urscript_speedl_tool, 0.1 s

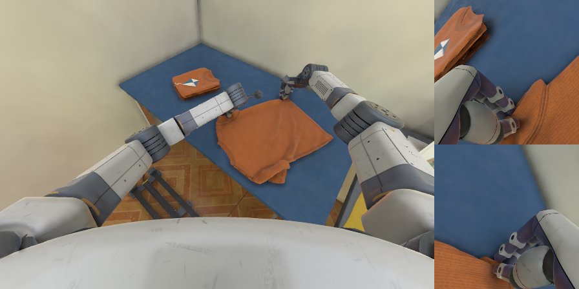R 352 546 660, 0 100 0, -15 0 99, 0, tips 15 37 125, 21 51 126, 4 52 126, -13 48 122, -28 52 109. L 52 544 527, 1 100 0, 25 0 -97, 0, tips 15 -38 125, 21 -53 126, 4 -52 126, -12 -55 121, -28 -51 110. Base. Head 0 57. Camera 563, 0 84 54, 100 0 0

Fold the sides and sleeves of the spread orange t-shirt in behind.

speedl(in_tool([-0.001, -0.014, 0.009, 0.00, 0.00, 0.00]), a=5) # right
rq_move(255) # right
set_thumb([0.001, -0.014, 0.003]) # right
set_index([0.004, 0.013, 0.006]) # right
set_middle([0.000, 0.031, 0.001]) # right
set_ring([0.000, 0.000, 0.000]) # right
set_little([0.000, 0.000, 0.000]) # right
speedl(in_tool([0.000, 0.000, 0.000, 0.00, 0.00, 0.00]), a=5) # left
rq_move(255) # left
set_thumb([0.000, 0.025, -0.008]) # left
set_index([0.004, -0.024, 0.010]) # left
set_middle([-0.001, -0.033, -0.005]) # left
set_ring([0.000, 0.042, 0.000]) # left
set_little([0.000, 0.000, 0.000]) # left
set_base([0.000, 0.000, 0.00])
set_head([0.00, 0.00])
